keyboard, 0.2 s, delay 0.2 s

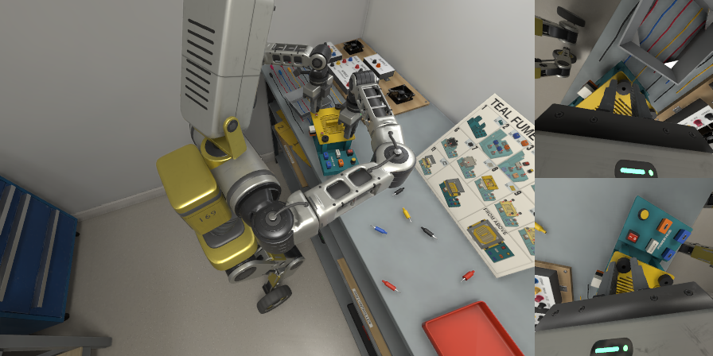R 225 684 626, 0 100 0, -72 0 -70, 23. L 122 684 770, 0 100 0, 72 0 69, 24. Base. Camera 1640, -9 83 55, 99 10 0

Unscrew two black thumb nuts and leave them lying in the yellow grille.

R> r1 e21 z15 L> e21 z15
